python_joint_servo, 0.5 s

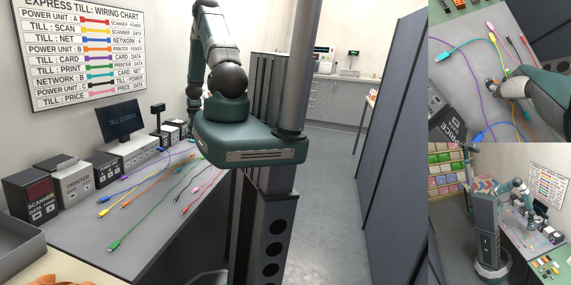R joints 87 46 112 22 116, 105 -465 894, 55 -24 -80, -73 32 -60, 0, tips 53 56 112, 20 45 119, 5 37 70. Torso joints 752. Base. Camera 291 746 1343, -24 -90 -36, -97 24 5
arm.servo_j([1.525, 0.803, 1.953, 0.384, 2.023])
arm.gripper.move(0.000)
arm.move_thumb(0.053, 0.056, 0.112)
arm.move_index(0.020, 0.045, 0.119)
arm.move_middle(0.005, 0.037, 0.070)
torso.move(0.752)
base.move(0.000, 0.000, 0.000)

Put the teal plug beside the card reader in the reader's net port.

arm.servo_j([1.613, 1.019, 1.538, 0.584, 2.201])
arm.move_middle(0.006, 0.037, 0.071)
